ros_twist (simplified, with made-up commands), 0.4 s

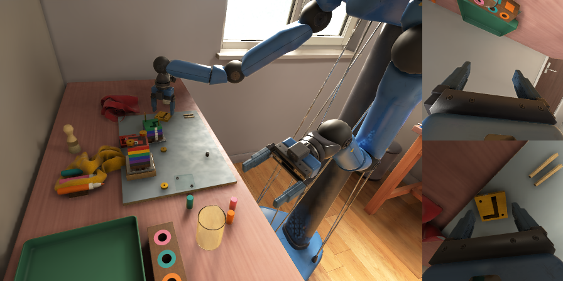R 648 -376 53, 0 0 -100, -89 46 0, 82. L 488 341 266, 91 28 -31, -33 93 -13, 94. Base. Camera 715 651 626, -25 -77 -59, -97 24 9

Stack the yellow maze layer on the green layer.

right_twist: {linear: {x: 0.000, y: 0.000, z: -0.053}, angular: {x: 0.00, y: 0.00, z: 0.00}}
right_gripper: {position: 0.082}
left_twist: {linear: {x: 0.000, y: 0.000, z: 0.000}, angular: {x: 0.00, y: 0.00, z: 0.00}}
left_gripper: {position: 0.094}
cmd_vel: {linear: {x: 0.000, y: 0.000}, angular: {z: 0.000}}
